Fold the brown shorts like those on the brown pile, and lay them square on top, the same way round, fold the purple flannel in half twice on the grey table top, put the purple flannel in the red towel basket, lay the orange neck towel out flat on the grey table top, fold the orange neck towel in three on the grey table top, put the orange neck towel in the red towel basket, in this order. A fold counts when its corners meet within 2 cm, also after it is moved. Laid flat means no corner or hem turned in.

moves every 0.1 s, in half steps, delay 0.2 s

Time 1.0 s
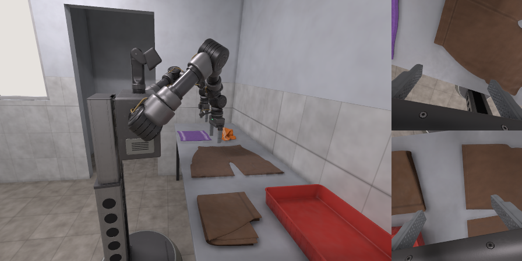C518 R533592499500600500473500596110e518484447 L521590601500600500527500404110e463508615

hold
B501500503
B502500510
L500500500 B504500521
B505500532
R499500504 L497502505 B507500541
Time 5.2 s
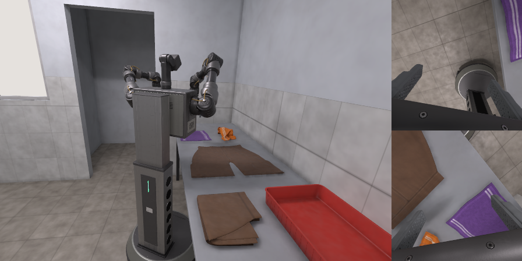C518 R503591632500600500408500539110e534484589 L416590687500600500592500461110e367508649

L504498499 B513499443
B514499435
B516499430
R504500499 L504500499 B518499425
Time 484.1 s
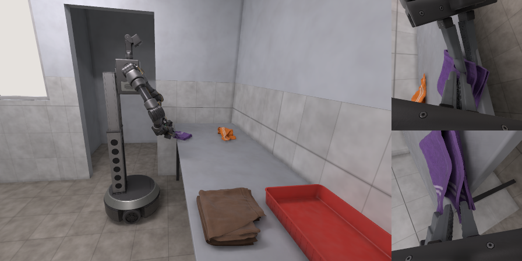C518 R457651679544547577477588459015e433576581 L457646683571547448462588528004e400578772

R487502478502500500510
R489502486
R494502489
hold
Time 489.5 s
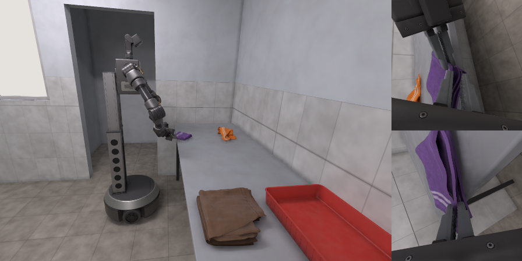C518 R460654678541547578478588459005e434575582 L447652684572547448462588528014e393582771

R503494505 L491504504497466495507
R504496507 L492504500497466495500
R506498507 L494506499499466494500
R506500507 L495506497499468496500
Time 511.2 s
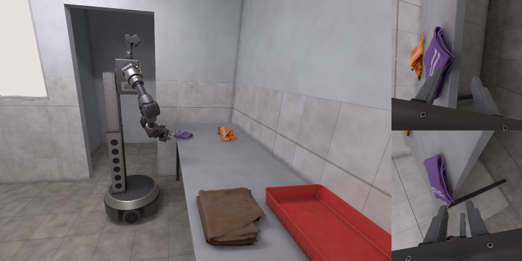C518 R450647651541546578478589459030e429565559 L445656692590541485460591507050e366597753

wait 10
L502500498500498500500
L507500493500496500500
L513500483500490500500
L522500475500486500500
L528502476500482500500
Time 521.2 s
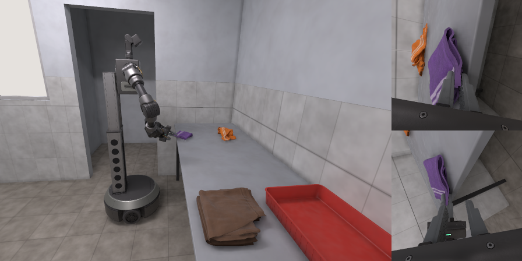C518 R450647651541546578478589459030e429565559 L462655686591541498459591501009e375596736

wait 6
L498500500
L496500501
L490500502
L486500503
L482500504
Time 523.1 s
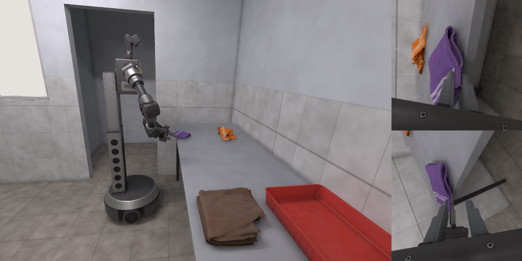C518 R450647651541546578478589459030e429565559 L456655687591541498459591501009e371597738

R501502506
R503504514
R505508525
R508512537
R510518549
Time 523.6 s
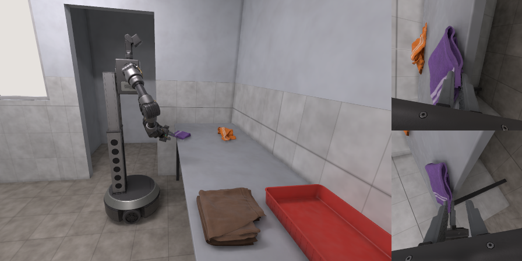C518 R450648652541546578478589459030e429566560 L456655687591541498459591501009e371597738

R513520554
R514520558
R513518556
R513518553
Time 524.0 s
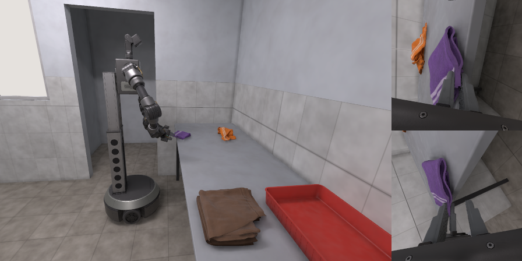C518 R452651662541546579478589459030e430570567 L456655687591541498459591501009e371597738

R509516545
R507512533
R504508522
hold
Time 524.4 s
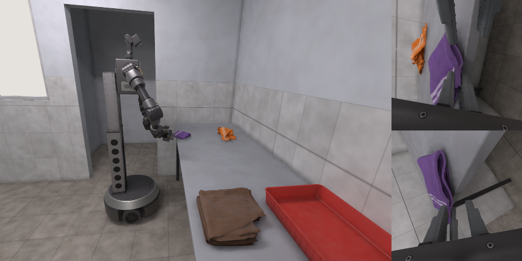C518 R454654671541546579478589459030e431575575 L456655687591541498459591501009e371597738

hold
hold
R502498502
R503498505
R508496511e512496510
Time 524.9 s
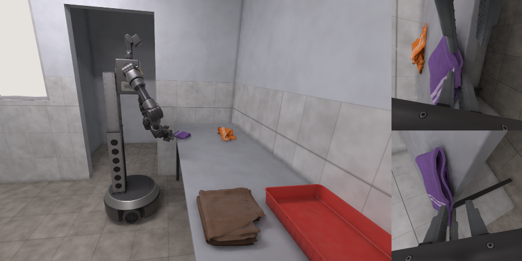C518 R455655673541546578478589459030e431576578 L456655687591541498459591501009e371597738

R511496514
R514494518
R515498522
R515498524
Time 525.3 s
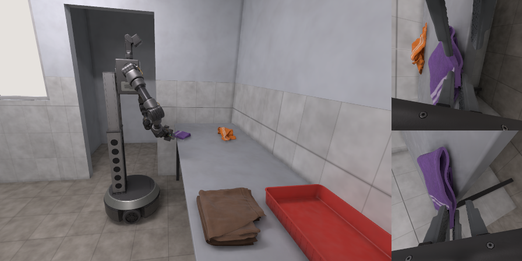C518 R457655675541546578478589459030e433576579 L456655687591541498459591501009e371597738

R515498525
R513498522
R510500520
R505502515
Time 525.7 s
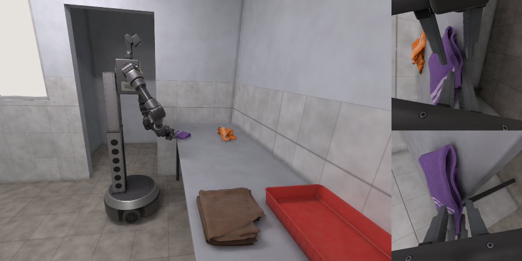C518 R460654680541546578478589459030e434576583 L456655687591541498459591501009e371597738

R502500510
R501500504
hold
hold
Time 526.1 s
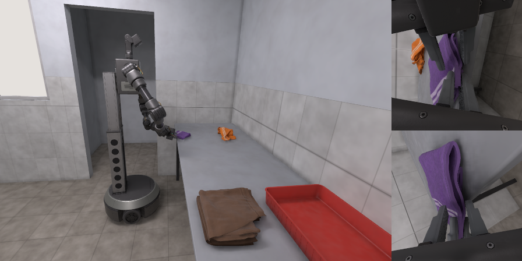C518 R461654682541546578478589459030e435577585 L456655687591541498459591501009e371597738

hold
R500500500498500500495
hold
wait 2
R500500500500500500494
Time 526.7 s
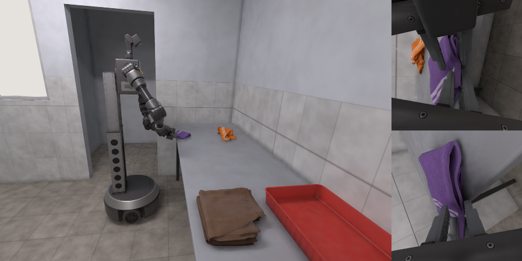C518 R461654683541547578478588458025e435576585 L456655687591541498459591501009e371597738

hold
hold
hold
R500500500502500500493
hold
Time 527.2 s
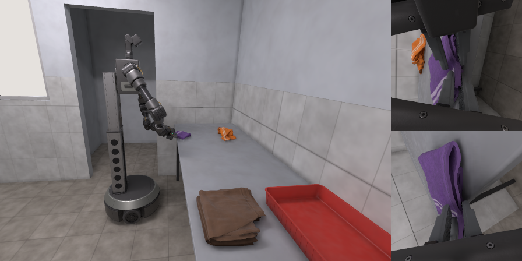C518 R461654683541547578478588458019e435576585 L456655687591541498459591501009e371597738

R500500502
hold
R500500502500500500495
hold
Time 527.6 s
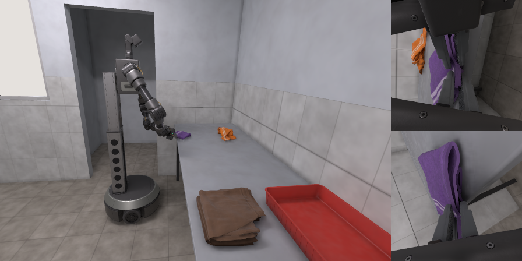C518 R461655682541547578478588459013e435577585 L456655687591541498459591501009e371597738

hold
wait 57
L498502498500500500510
L498504498500500500528
L498506498
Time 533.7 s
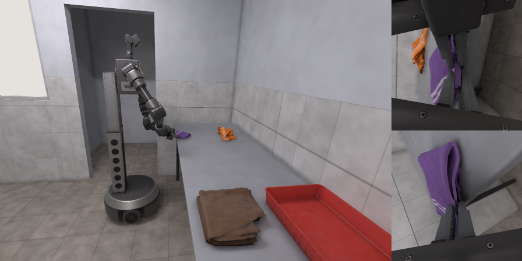C518 R461655683541547578478588459007e435577585 L456655687591541498459591501009e371597738

R500502500500500500495 L500506500500500500529
L500506500
L500504500
L500502500
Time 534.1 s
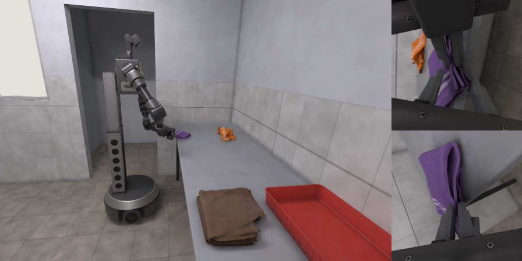C518 R461655683541547578478588459007e435577586 L456656687591540498460591501051e371597737

hold
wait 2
L494500501500502500500
L489500504500504500500
L477502509500506500500
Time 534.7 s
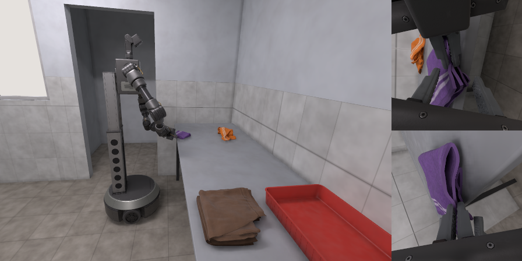C518 R461655683541547578478588459005e435577586 L456657687591541498459591501056e371597737

L467500511500510500500
L458500513500512500500
L456500513500512500500
L456502513500512500500
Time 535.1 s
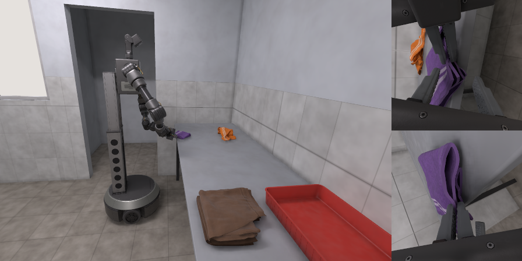C518 R461655683541547578478588459005e435577586 L452657688591541494459591503056e369597741

L462502512500512500500e490498541
L471500510e494498532
L483500506500504498500
L492500502
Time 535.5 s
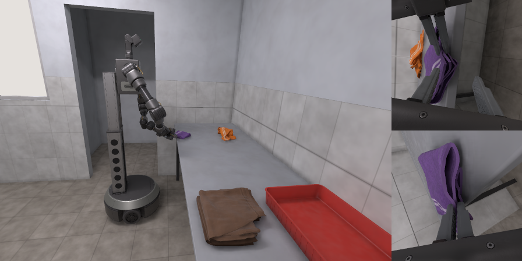C518 R461655683541547578478588459005e435577586 L443657691590541487459591506056e365597750

R500500498 L496500501500502500500
hold
hold
hold
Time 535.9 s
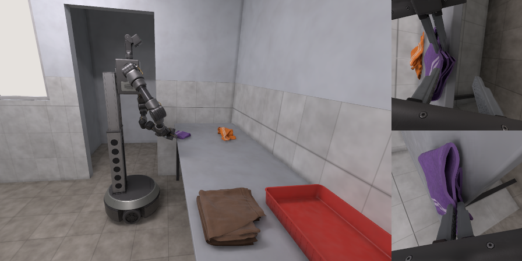C518 R461655683541547578478588459005e435577586 L441657691590540485460591506056e364597752

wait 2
R500498500
R500494500
R502488500
R502486500
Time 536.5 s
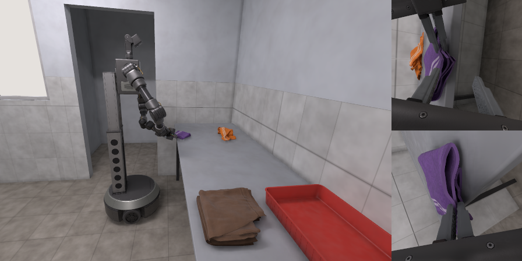C518 R461655683541547578478588459005e435577585 L441657691590541485460591507056e364597753

R504486499
R508490500
R513494504
R517496505
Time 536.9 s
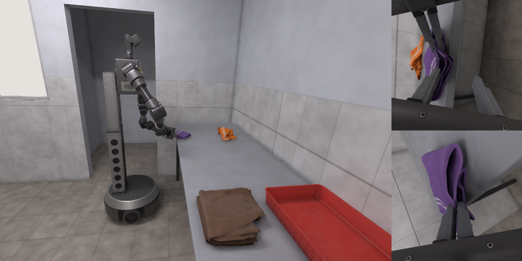C518 R461653682541547578478588459005e436576584 L441657691590541485460591507056e364597753

R519498504
R521498502
R517502503
R513504502
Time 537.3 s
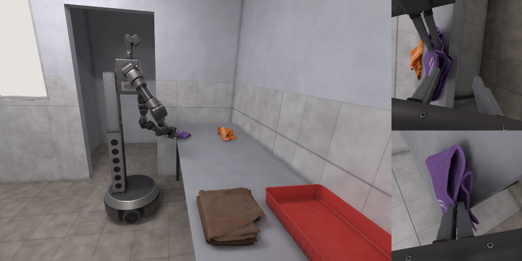C518 R464652683541547578478588459005e437575585 L441657691590541485460591507056e364597753

R507506503
R504506499
hold
hold
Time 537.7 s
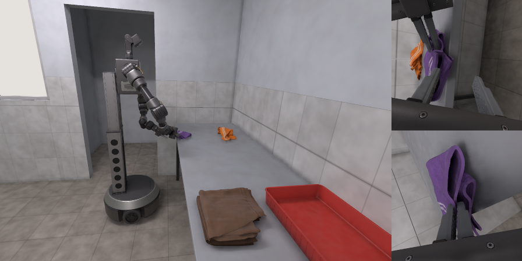C518 R467652683541547578478588459005e438575586 L441657691590541485460591507056e364597753

hold
R500500502 L504500497500498500500
R501500504 L507500494500494500500
R501500506 L514498487500490500500
R501500506 L519498482500486500503
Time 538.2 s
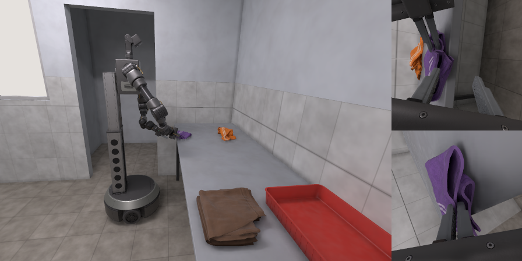C518 R467653683541547578478588459005e438575586 L441657691590541485460591507056e364597753

R499500506 L525498481500480500500
R499500506 L530498486500478500500
L533496491
L535496499
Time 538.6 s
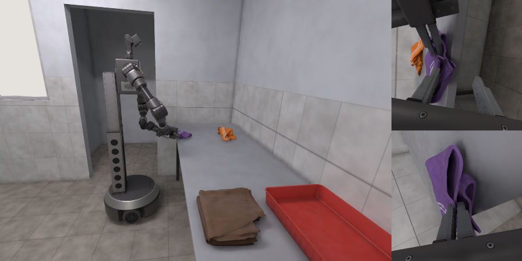C518 R467653684541547578478588459005e438575587 L445657689591540493460591503059e365598744

R500500502 L538498505
L540500504
R500502502 L537500503
L533500501
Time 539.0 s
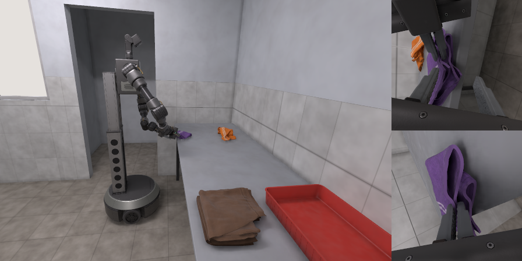C518 R467653685541547578478588459005e438575587 L452656688591540499460591500059e368598738

L525498503
L517498503
hold
L502500502
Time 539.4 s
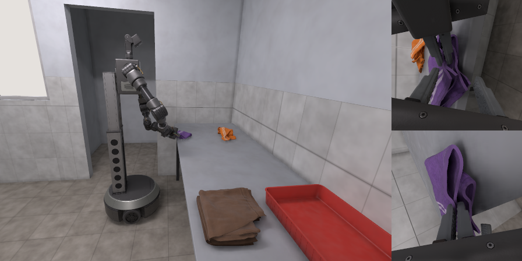C518 R467653685541547578478588459005e437575587 L458656688591540499460591500059e372597737

hold
hold
hold
L500500500500498500491
R500500500
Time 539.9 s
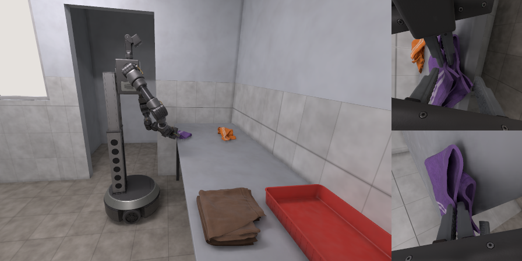C518 R467653685541547578478588459005e437575587 L459656689591540499460591500059e372597737

L500498500
hold
L500498500500500500492
hold
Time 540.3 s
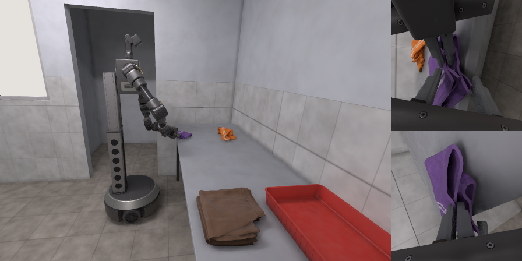C518 R467653685541547578478588459005e437575587 L459656689591541500459591500050e372597736

hold
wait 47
L500500502500500500490
L500498502
hold
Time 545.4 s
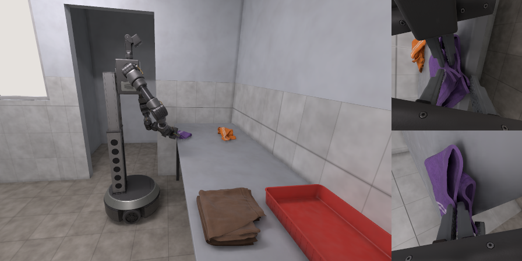C518 R467653685541547578478588459005e437575587 L459656688591540500460591500042e372597737

hold
hold
L500500500500500500492
hold
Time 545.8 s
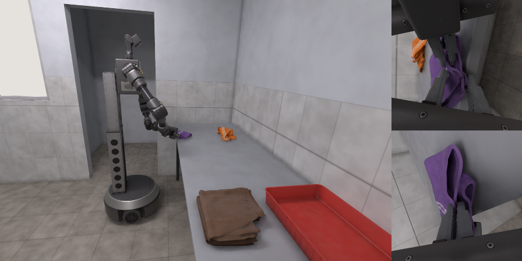C518 R467653685541547578478588459005e437576587 L459655689591540499460591500032e372597737

hold
hold
L498502500500500502490
L498500500500500502490
L498502500
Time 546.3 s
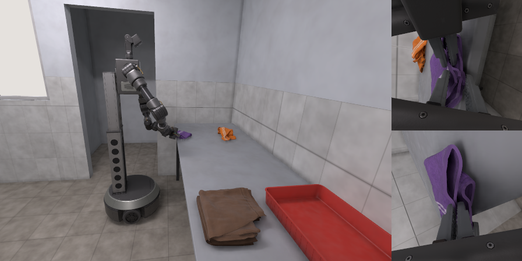C518 R467654685541547578478588459005e437576588 L460655689592540499460592500019e372597737

hold
L498504498500502500493
L498502498
L498502500502500502493
L498502498
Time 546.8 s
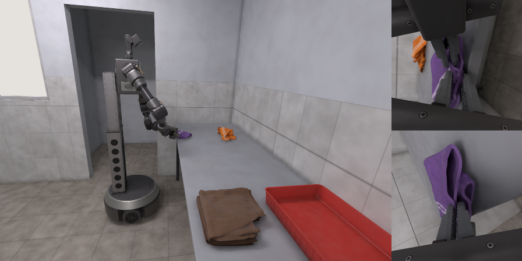C518 R467654685541547578478588458005e437576588 L460655689592540499460592500016e372597737

L498502498500500502500
L498502498500502502497
L498502498500502502490
hold
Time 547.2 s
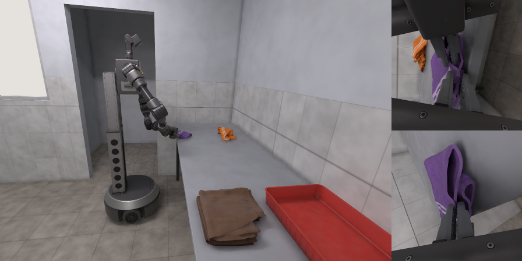C518 R467653685541547578478588458005e437575587 L460655689592540500460592500012e372597737

hold
L497502496500500500495
L497502496500500500495
L497502496500500502495
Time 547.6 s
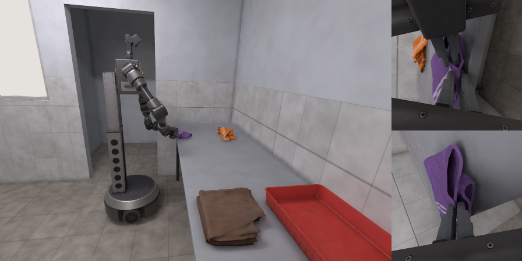C518 R467654685541547578478588458005e437575587 L460655689592540499460592500010e372597738

hold
hold
L498504498
hold
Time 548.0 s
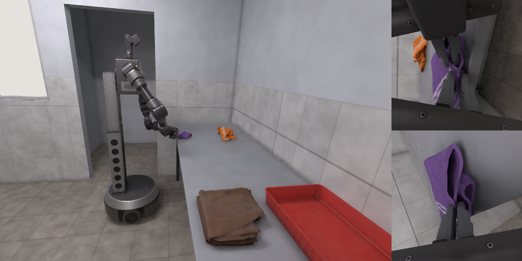C518 R467653685541547578478588458005e438575587 L460654689592540500460592500010e372597737

hold
R501492504500500500511
R503488505
hold
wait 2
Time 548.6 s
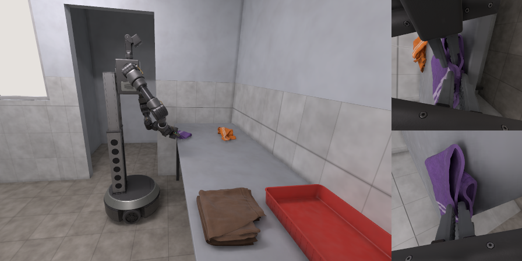C518 R467652685541547578478588458014e438575587 L460655689592540500460592500010e372597737

hold
hold
hold
R498500498
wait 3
